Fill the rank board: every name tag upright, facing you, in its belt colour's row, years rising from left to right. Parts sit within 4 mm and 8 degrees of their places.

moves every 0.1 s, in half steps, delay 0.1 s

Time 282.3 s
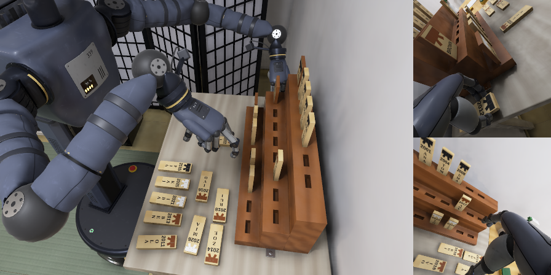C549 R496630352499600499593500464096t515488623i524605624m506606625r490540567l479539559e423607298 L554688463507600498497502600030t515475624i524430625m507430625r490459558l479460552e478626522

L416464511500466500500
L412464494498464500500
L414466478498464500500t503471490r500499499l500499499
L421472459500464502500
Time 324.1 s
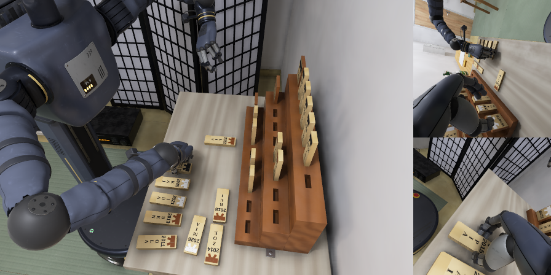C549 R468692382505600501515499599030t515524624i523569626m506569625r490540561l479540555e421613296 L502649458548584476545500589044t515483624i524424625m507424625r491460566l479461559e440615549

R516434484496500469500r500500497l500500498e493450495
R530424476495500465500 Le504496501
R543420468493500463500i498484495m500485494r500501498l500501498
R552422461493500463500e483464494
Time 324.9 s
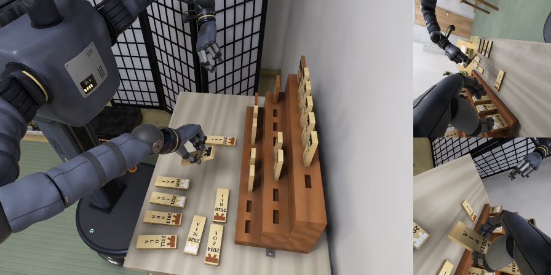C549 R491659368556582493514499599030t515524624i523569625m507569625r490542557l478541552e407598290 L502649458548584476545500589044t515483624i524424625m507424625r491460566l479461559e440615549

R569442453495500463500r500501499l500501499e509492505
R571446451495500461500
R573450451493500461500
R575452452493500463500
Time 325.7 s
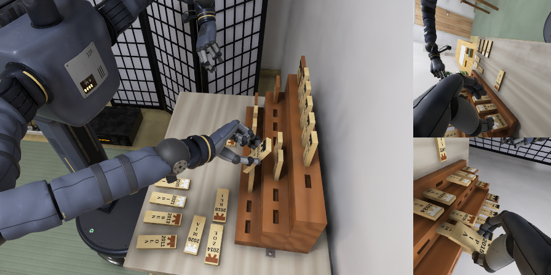C549 R528635348592538487514500599030t514524624i523569625m507569625r490542556l478542551e410603290 L502649458548584476545500589044t515483624i524424625m507424625r491460566l479461559e440615549

R583478457495500465500 L496500497
R580488462493500463500
R573500468493500463500
R553510479496500469500
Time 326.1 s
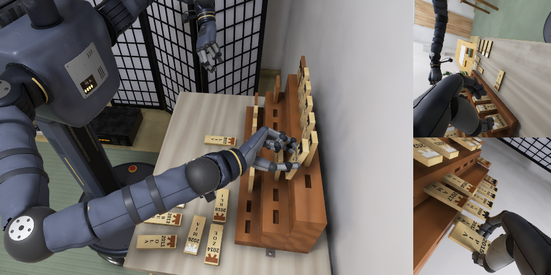C549 R549631339599509486514500599030t514524624i523569625m507569625r490542556l478542551e419630298 L502649458548584476545500589044t515483624i524424625m507424625r491460566l479461559e440615549

R532514488497500477500
R513508494498502486500
hold
hold
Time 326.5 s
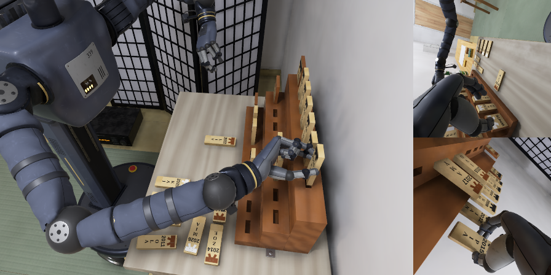C549 R552632338599501486514500599030t514524624i523569625m507569625r490542556l478542551e422641305 L502649458548584476545500589044t515483624i524424625m507424625r491460566l479461559e440615549

hold
hold
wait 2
R494500499
hold
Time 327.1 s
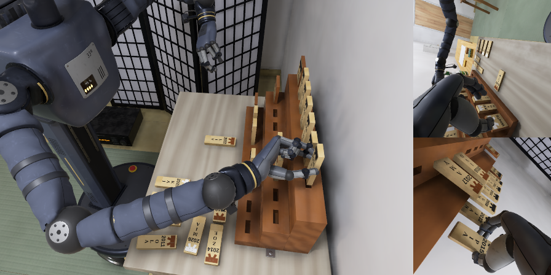C549 R552632338599501486514500599030t514524624i523569625m507569625r490542556l478542551e421641304 L502649458548584476545500589044t515483624i524424625m507424625r491460566l479461559e440615549

hold
hold
R496504499
R496508499502498498500
R496512497
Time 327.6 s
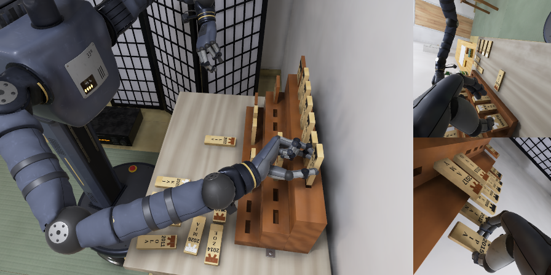C549 R552633338599501486514499599030t514524624i523569625m507569625r490542556l478542551e421642305 L502649458548584476545500589044t515483624i524424625m507424625r491460566l479461559e440615549

R496512497
R496512499
R496512499
R496512499
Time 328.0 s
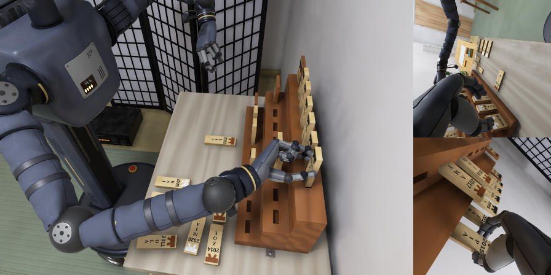C549 R552636338599501486514499599030t514524624i523569625m507569625r490542556l478542551e421645306 L502649458548584476545500589044t515483624i524424625m507424625r491460566l479461559e440615549

R496512499
R496512499
R496512497
R496512497
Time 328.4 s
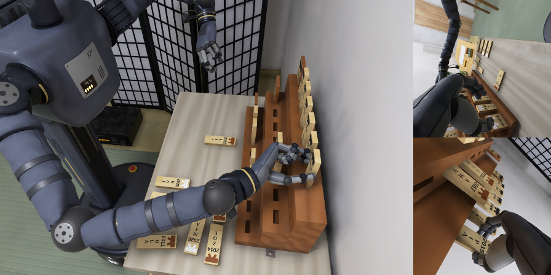C549 R552638338599501487513499599030t514524624i523569625m507569625r490542556l478542551e421647307 L502649458548584476545500589044t515483624i524424625m507424625r491460566l479461559e440615549

R496512499
R496510499
hold
hold
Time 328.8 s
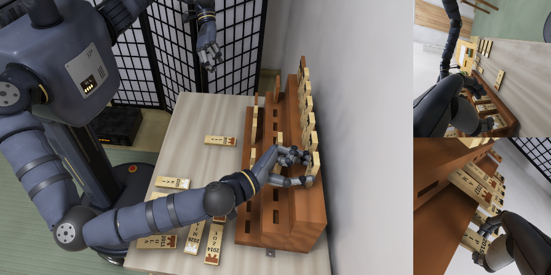C549 R552639338599500487513499599030t514524624i523569625m507569625r490542556l478542551e421648308 L502649458548584476545500589044t515483624i524424625m507424625r491460566l479461559e440615549

hold
Re519514527
R496502497e521526537
Re523526539
Re523524541
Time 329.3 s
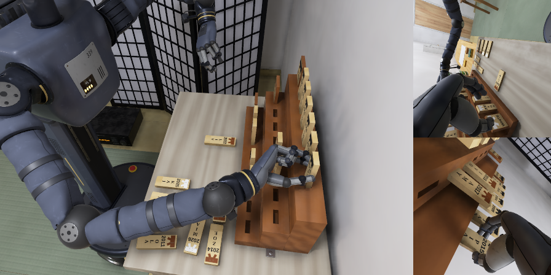C549 R552640338599500487513499599030t514524624i523569625m507569625r490542556l478542551e421653312 L502649458548584476545500589044t515483624i524424625m507424625r491460566l479461559e440615549

Rt503526492i499487496m499487495r500501500e524524544
Rt501511498i500495499m499494499
R496500497t500499500i500501500m500501500r500499500
Rt500498500i500502500m501502500r500499500
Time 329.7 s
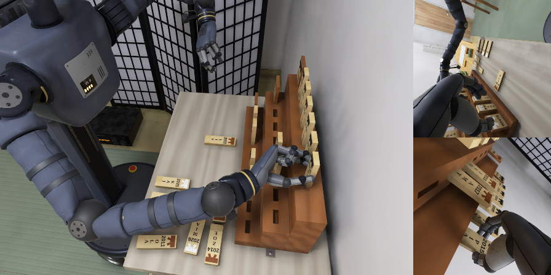C549 R552640338599501487513499599031t514523624i523569625m506569626r490543556l478542551e422657317 L502649458548584476545500589044t515483624i524424625m507424625r491460566l479461559e440615549

Rt500498500i500503500m501503500
R494500499t500497500i500504500m500504500
Rt501495500i500505500m500505500r500500503l500498503
R490500501502502500500t501496500r500499504l500499503
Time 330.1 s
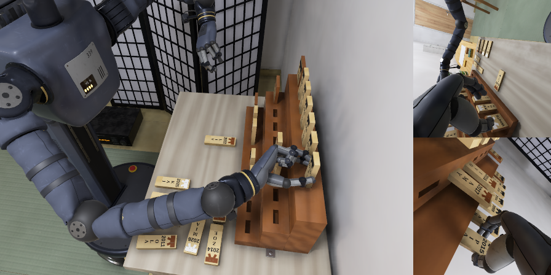C549 R551640338599501487513499599038t514520624i523573626m507573626r490542556l478542551e422657316 L502649458548584476545500589044t515483624i524424625m507424625r491460566l479461559e440615549

R486498500507506505500t501498500r500497505l501498506
R475498503515512510500r500499506l500500504
R467498508520518515500l500500503e490494486
R458500510524520515500r500501503l500500502e488510500
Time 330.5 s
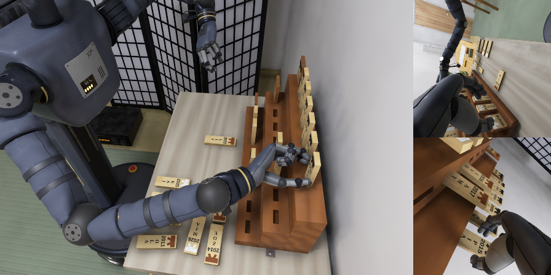C549 R548640339598508480520493598044t515517624i523576626m507576626r490540563l478540557e417656312 L502649458548584476545500589044t515483624i524424625m507424625r491460566l479461559e440615549

R452502512526520516500r500500502e491530521
R453508508526520518500e495540536
R455514506526522518500l501500501e500546546
R457516504524522517500e505546555
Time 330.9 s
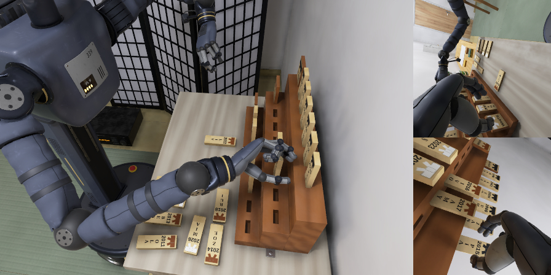C549 R538641340592525469537479591044t515517624i523576626m507576626r490540565l478540558e412665316 L502649458548584476545500589044t515483624i524424625m507424625r491460566l479461559e440615549

R457518504524522517500l500499501
R457520504526522518500l500499501
R459524504526522518500
R461526503524522517500
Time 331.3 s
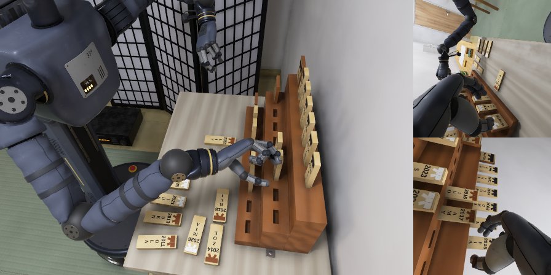C549 R528647342579546460556468576044t515517624i523576626m507576626r490540566l479539560e409674327 L502649458548584476545500589044t515483624i524424625m507424625r491460566l479461559e440615549

R463528503524522519500
R465530503524522519500e511512536
R465530503524522517500e509506521
R465532503524522517500e509506521
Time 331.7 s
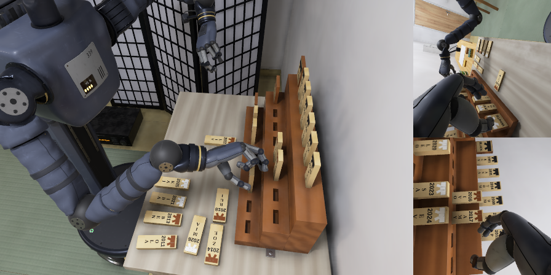C549 R521653342566562458571465561044t515517624i523576626m507576626r490540566l479539560e408678333 L502649458548584476545500589044t515483624i524424625m507424625r491460566l479461559e440615549

R467534504524520517500e510502514
R469534502524520517500e510500514
R472536500524522517500e512500514
R472536500526522518500e513496506
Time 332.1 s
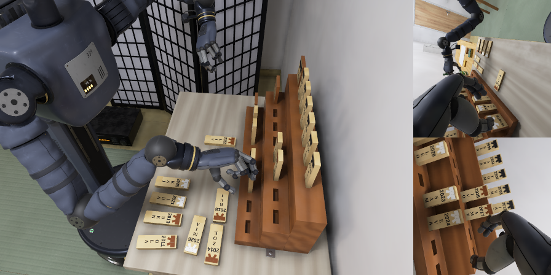C549 R513660343550577462584466542044t515517624i523576626m507576626r490540566l479539560e406680335 L502649458548584476545500589044t515483624i524424625m507424625r491460566l479461559e440615549

R472538500524520517500e513498510
R474540498524520517500e513496506
R476540499526520518500e514494502
R478542499524522519500e516498512
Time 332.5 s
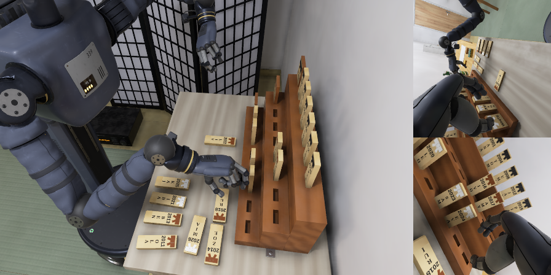C549 R507669344533590471594472522044t515517624i523576626m507576626r490540566l479539560e404680334 L502649458548584476545500589044t515483624i524424625m507424625r491460566l479461559e440615549

R480544499524522519500e516500514
R482542500524520517500e514496502
R484544496524520517500e516496504
R489542494524520517500e520500517
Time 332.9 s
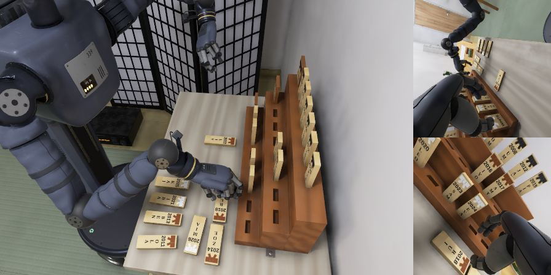C549 R503679344516597484599484502044t515517624i523576626m507576626r490540566l479539560e404680335 L502649458548584476545500589044t515483624i524424625m507424625r491460566l479461559e440615549

R492538497524520517500e524496513
R494528497520516513500e524490501
R496516497513512508500e523488497
R496508497507506505500e520490499
